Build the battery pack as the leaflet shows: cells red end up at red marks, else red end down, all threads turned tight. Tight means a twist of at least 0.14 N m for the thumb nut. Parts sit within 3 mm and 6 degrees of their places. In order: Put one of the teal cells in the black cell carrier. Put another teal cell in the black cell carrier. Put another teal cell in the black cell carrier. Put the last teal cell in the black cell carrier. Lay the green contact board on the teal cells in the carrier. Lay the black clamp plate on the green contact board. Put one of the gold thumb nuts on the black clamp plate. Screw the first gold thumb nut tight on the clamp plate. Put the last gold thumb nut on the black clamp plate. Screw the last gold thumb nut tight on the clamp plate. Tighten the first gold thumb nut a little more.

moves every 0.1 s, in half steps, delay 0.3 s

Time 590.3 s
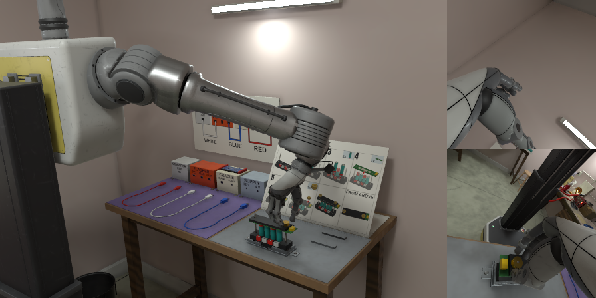C515 R540638543500600502412501453027t515529634i526572636m506572635r489543571e543556477 L394513656592483535539536416104t509510633i525388635m507387635r489387631e297587590

R500500500499454498500
R497504500500474500500
R499504498499488498500
hold
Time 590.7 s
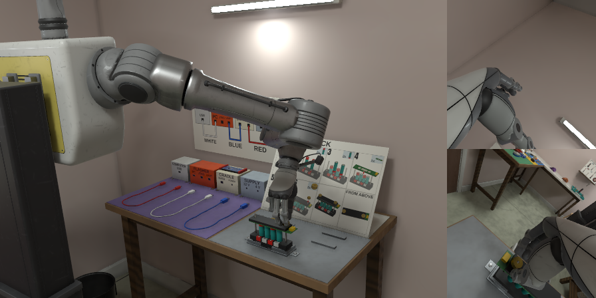C515 R540638543500600500452500412027t515529634i526572636m506572635r489543571e544554487 L394513656592483535539536416104t509510633i525388635m507387635r489387631e297587590

R499500498
hold
hold
Rt500501500i500498500m500499500
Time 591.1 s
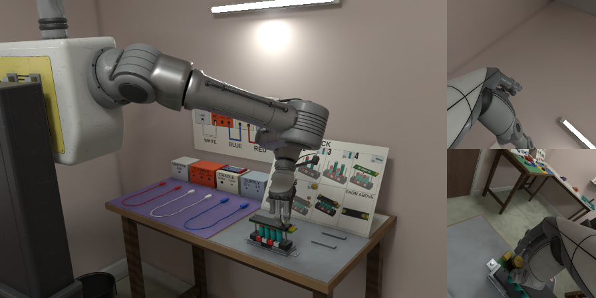C515 R540639543501600500460500408027t515529634i526572636m506572635r489543571e544554489 L394513656592483535539536416104t509510633i525388635m507387635r489387631e297587590

R500498497501502502500t501504500i500494500m500496500
Rt501505500i500494500m500495500
Ri500493500m500495500
R499500498500504500500t501504500i500493499m500495500
R499500498500508500500i500499499m500495500
R499500498500512500500i499497499m500499499
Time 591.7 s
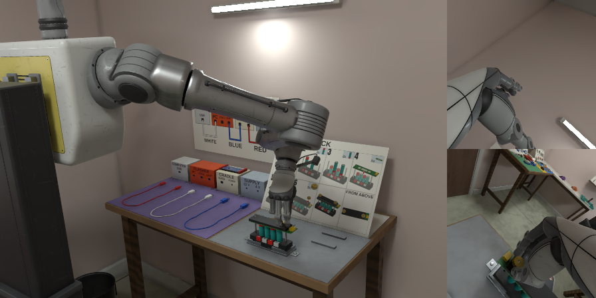C515 R540639543500600500459500409018t516533634i526567636m506568635r489543571e544554488 L394513656592483535539536416104t509510633i525388635m507387635r489387631e297587590

R500498497500520500500t501508497i498494498m500498498r500500499
R500498497500540500500t501510497i498492498m500496498r500500497e502496493
R499500498500560500500t501509497i499493498
R499500498500584500500t501510497i499493498m500495498r500500497
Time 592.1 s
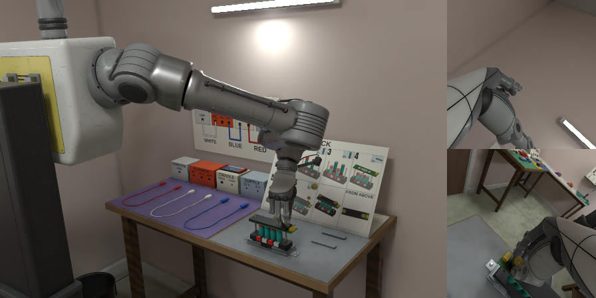C515 R540639543500600500453500412016t516534635i526565636m506566636r489543571e544555488 L394513656592483535539536416104t509510633i525388635m507387635r489387631e297587590

R499500498501604502500t501512497i499492498m500494498r500500497
R500498497503614500500t501513496r500500497
R500498497503614500500t501514496i498491497r500501497e498486420
R500500497503614500500t501513496m500494497r500501497
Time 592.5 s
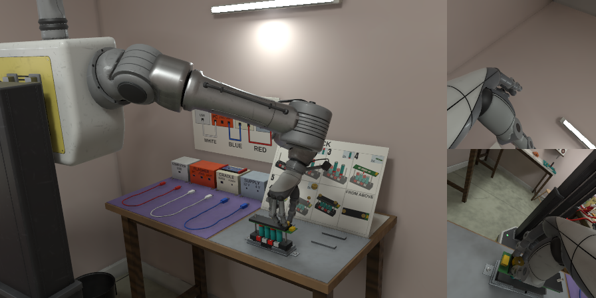C515 R540639543500600499416500446014t516535634i527564636m507565635r489543567e544554484 L394513656592483535539536415104t509510633i525388635m507387635r489387631e297587590

R499500498502614499500t501513496r500501497
R499500498502614499500t501513496r500501497
R500500497503612500500t501514496i498493498e486462413
R499500496504602499500t501514496r500501499
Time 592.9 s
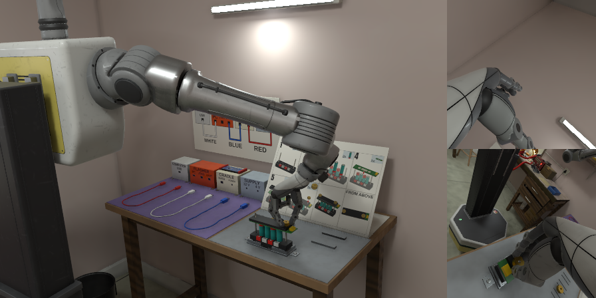C515 R540639542500600499403500526013t516535634i527563636m507565635r489544563e543551468 L394513656592483535539536416104t509510633i525388635m507387635r489387631e297587590

R499500496503590498500t501513496r500501499e483478440
R496500498504582499500t501513496i497491497e463528433
R491500502504582499500t501513496e426600420
R493500500503586498500t501513496e394648424
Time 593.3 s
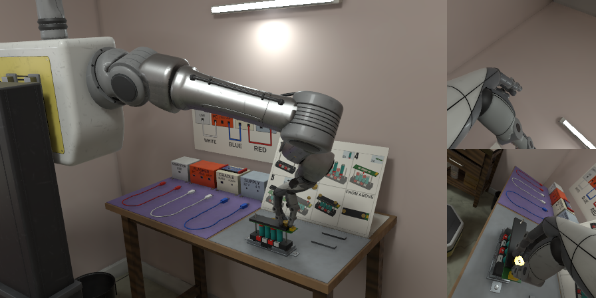C515 R540639542500600498449501586013t516536634i527564636m507565635r489546561e541544451 L394513656592483535539536416104t509510633i525388635m507387635r489387631e297587590

R496500498502596496500t501514496i499494498
R499500498502608496500t501515496
R500498500499614496500t501515496
R500498500499618496500t501514496
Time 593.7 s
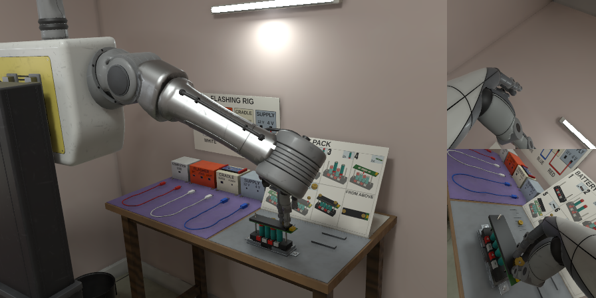C515 R540639542498600499508501600013t516535634i526562636m507565635r489546560e528560436 L394513656592483535539537416104t509510633i525388635m507387635r489387631e297587590

R498498501499618496500t501514496
R497498500499616496500t501514496
R497498500498606497500t501514496
R497498500496592498500t501514496
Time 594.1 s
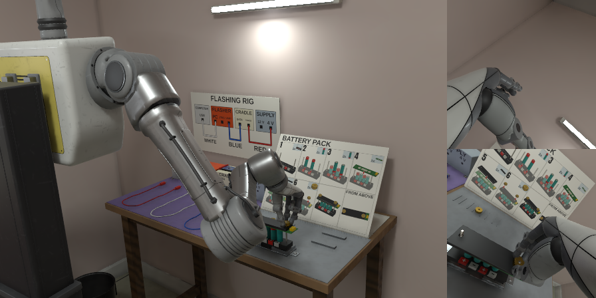C515 R540639542498600501579501562013t516535634i526563636m507565635r489546560e501593439 L394513656592483535539536416104t509510633i525388635m507387635r489387631e297587590

R497498500496572498500t501514496e465532595
R497498500496550498500t501514496
R499498498497530500500t501514496
Rt501514496
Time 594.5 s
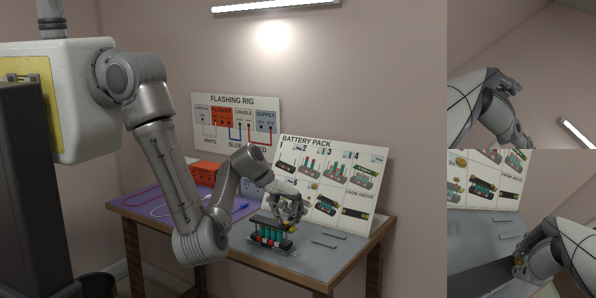C515 R540639542499600501600501494013t516535634i526563636m507566635r489546560e482610462 L394513657592483535539536415104t509510633i525388635m507387635r489387631e297587590

Rt501514496
Rt501514496
Rt501513496
Rt501506498i499497499m500497499
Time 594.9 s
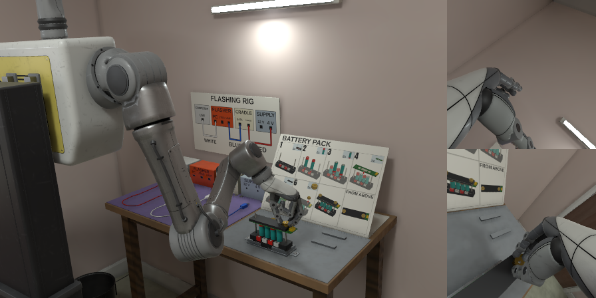C515 R540639542499600500597501476013t516535634i526563636m507566635r489546560e479613471 L394513656592483535539536416104t509510633i525388635m507387635r489387631e297587590

Rt500499500i500501500m500499500
Rm500501500
hold
R499498498t500499500i500501500m500501500
Ri500502500m500501500
Rt499495500i500506500m500505500r500500501
Rt499495500i499510499m500508499r500498505
Ri499507500m500506500r501497507
Ri499503500m500502500r501498507
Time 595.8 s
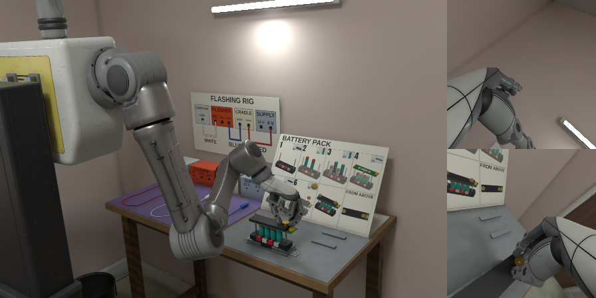C515 R540639542499600500597501476018t516533634i527565636m507568635r489546560e479613471 L394513656592483535539536416104t509510633i525388635m507387635r489387631e297587590

Rm500498500r500499506
Rm500498500
hold
Rr500500501
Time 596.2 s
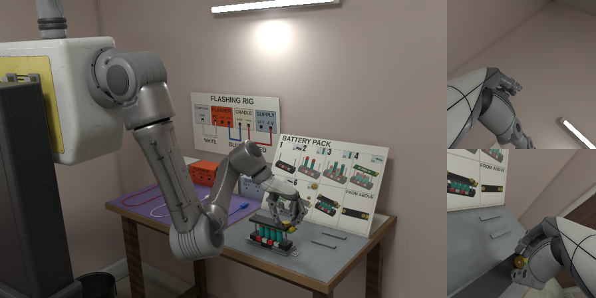C515 R540639542499600500597501476030t515528634i526574636m507575635r490543567e479613471 L394513656592483535539536416104t509510633i525388635m507387635r489387631e297587590

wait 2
R500496497
R500492497
R499486498
R499482498
R500476503500498500500
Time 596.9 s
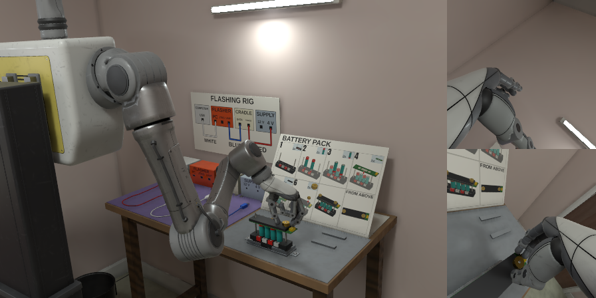C515 R540639542499600500597501476029t515528634i526574636m507573635r489543571e479613471 L394513656592483535539536416104t509510633i525388635m507387635r489387631e297587590

R500470507500492500500
R498474524500480500500
R496484545500466500500e532490504
R496498562500454500500
